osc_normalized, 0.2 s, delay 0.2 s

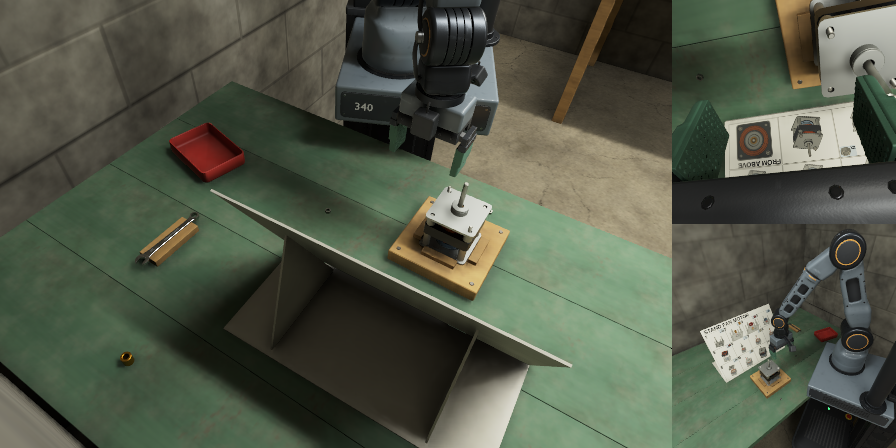R 359 71 980, 1 -1 -100, 41 91 -1, 94. Base. Camera 967 16 1465, -66 -10 -74, -16 99 1

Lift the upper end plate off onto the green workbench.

[0.013, 0.151, 0.011, 0.000, 0.000, 0.000, -1.00, 0.000, 0.000, 0.000]
